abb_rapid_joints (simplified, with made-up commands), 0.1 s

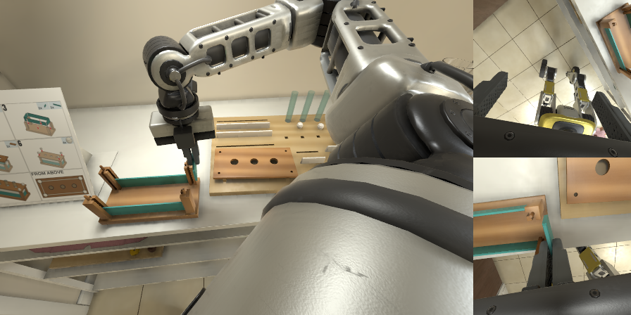R joints 107 57 -108 126 -85 82 105, 352 -209 1013, 0 0 -100, -62 -79 0, 4. L joints 145 40 -112 101 132 -98 56, 366 171 1254, 0 0 -100, 0 -100 0, 110. Torso joints 462. Base. Head -49 48. Camera 92 -59 1333, 44 -51 -74, -76 -65 0
T_ROB_R: MoveAbsJ [106.9,57.3,-108.0,125.8,-84.7,82.0,104.8], v10, fine, tool0;
T_ROB_R: g_MoveTo 3.7;
T_ROB_L: MoveAbsJ [144.7,39.7,-111.9,100.9,132.4,-98.3,56.2], v10, fine, tool0;
T_ROB_L: g_MoveTo 110.0;
Set_torso [461.7];
Set_base [0.0,0.0,0.0];
Set_head [-49.2,48.1];

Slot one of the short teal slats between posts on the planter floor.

T_ROB_R: MoveAbsJ [105.5,51.5,-107.2,122.8,-84.5,80.9,113.4], v300, fine, tool0;
T_ROB_R: g_MoveTo 0.0;
